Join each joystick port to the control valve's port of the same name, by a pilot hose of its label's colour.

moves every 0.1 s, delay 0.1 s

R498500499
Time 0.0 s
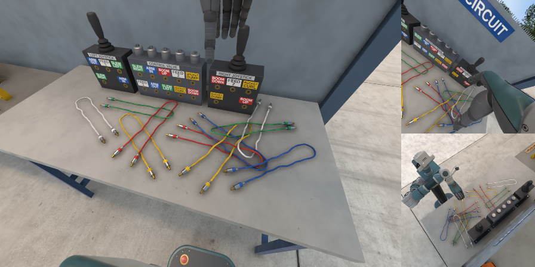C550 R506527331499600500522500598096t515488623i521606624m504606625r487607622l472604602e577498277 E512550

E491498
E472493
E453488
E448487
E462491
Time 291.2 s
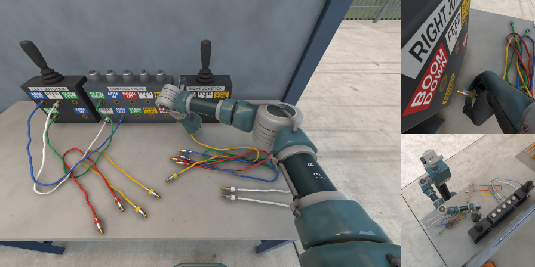C547 R486621378472585545592537488001t516536605i518559610m506546561r489544554l478543549e544564316 E500547

R499500500i502483489r500500501
R499502502
R499503503
R499502503
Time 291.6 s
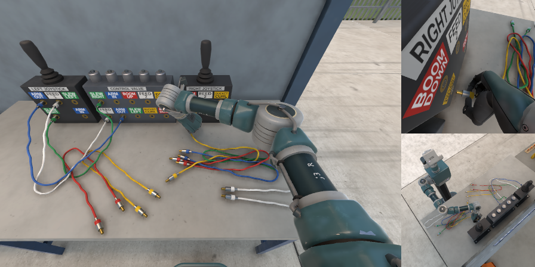C547 R486622378472585545592537487001t515536605i519559610m506546562r490544555l477543550e543564316 E500547

R499501503
R499500504
R499500504
R499499504
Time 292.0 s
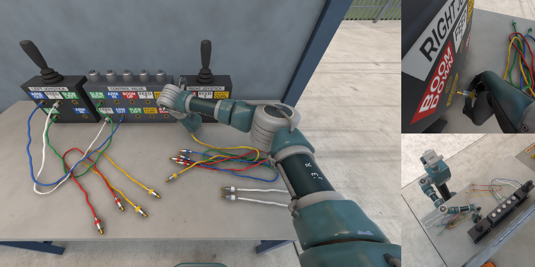C547 R486623380472585545592537487001t515536605i519559610m506546562r490544555l477543551e542565316 E500547

R500499502
Rt504515492i503482488m500499501l501499500
R500499501t505518490i504479485
Rt505521488i504477483
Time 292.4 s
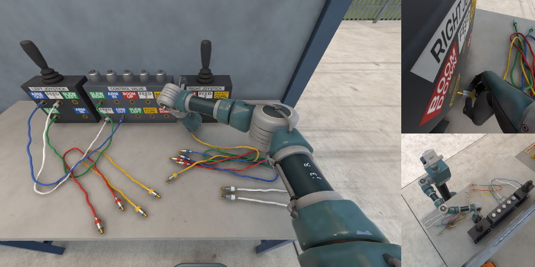C547 R486623381472585545592537487001t515536605i519559610m506546562r490544555l477542551e541565316 E500547

Rt506523486i506475480
R500499499t507526483i507472477
R499499494i507472476
R499499490t506522487i506475480m500501499r500500499l500501499
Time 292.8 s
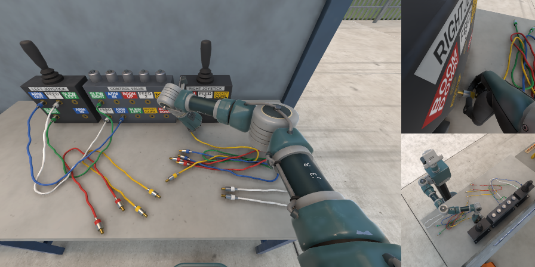C547 R486623382472585545592537487000t515537604i518558609m506545563r490544555l478542551e541565316 E500547

R500499489t505518491i505478484m500501498r500501498
R500500491t504514494i504482488
R499500494t504512495i503484489
Rm500500501r500499500
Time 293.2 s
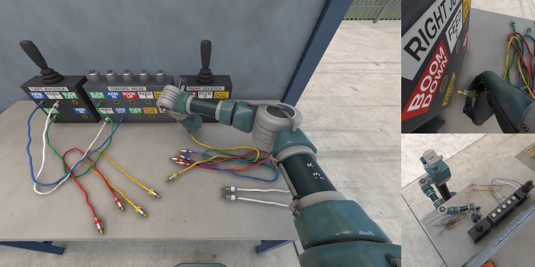C547 R486623378472585545592537488001t515537604i518558609m506546561r490544554l477543550e544565316 E500547

hold
hold
Rm500499501r500500501l501499501
hold
